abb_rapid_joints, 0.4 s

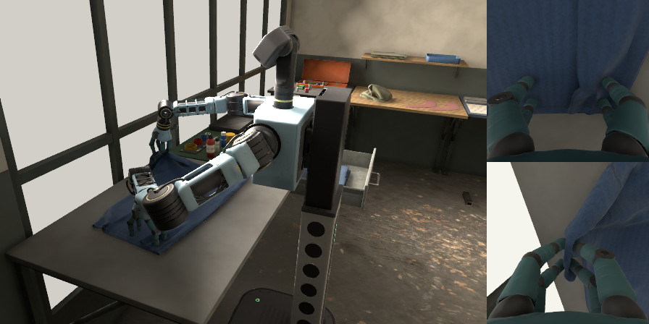R joints 83 24 -88 56 -106 76 47, 661 -205 857, 25 -7 -97, -94 23 -26, 0, tips 19 -8 132, 19 8 132, -19 6 133, -19 -9 133. L joints 56 55 -75 104 69 -83 38, 437 241 757, -3 0 -100, -98 17 3, 98, tips 19 57 131, 19 -57 131, -19 -57 131, -19 57 131. Torso joints 636. Base. Camera -223 1137 1512, 31 -86 -40, -94 -35 3
T_ROB_R: MoveAbsJ [83.1,24.5,-87.5,55.8,-106.3,75.6,47.2], vmax, fine, tool0;
T_ROB_R: g_MoveTo 0.0;
T_ROB_R: Set_thumb [19.1,-7.7,132.3];
T_ROB_R: Set_index [18.6,7.7,132.5];
T_ROB_R: Set_middle [-18.6,6.5,132.8];
T_ROB_R: Set_ring [-18.6,-9.1,132.6];
T_ROB_L: MoveAbsJ [55.9,55.2,-74.6,104.4,69.4,-83.4,38.1], vmax, fine, tool0;
T_ROB_L: g_MoveTo 98.0;
T_ROB_L: Set_thumb [18.9,56.9,130.9];
T_ROB_L: Set_index [18.6,-57.3,130.9];
T_ROB_L: Set_middle [-18.6,-57.3,131.0];
T_ROB_L: Set_ring [-18.6,56.8,130.9];
Set_torso [636.3];
Set_base [0.0,0.0,0.0];

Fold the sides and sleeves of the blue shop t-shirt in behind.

T_ROB_R: g_MoveTo 0.3;
T_ROB_R: Set_thumb [19.0,25.0,110.4];
T_ROB_R: Set_index [18.6,-36.0,95.6];
T_ROB_R: Set_middle [-18.6,-36.9,95.2];
T_ROB_R: Set_ring [-18.6,33.9,96.6];
T_ROB_L: MoveAbsJ [55.3,56.0,-74.8,106.0,69.2,-83.5,39.4], vmax, fine, tool0;
T_ROB_L: g_MoveTo 97.7;
T_ROB_L: Set_thumb [18.9,56.6,130.9];
T_ROB_L: Set_index [18.6,-57.5,131.1];
T_ROB_L: Set_middle [-18.6,-57.1,131.1];
T_ROB_L: Set_ring [-18.6,57.1,130.8];
Set_base [-0.2,-0.1,0.0];
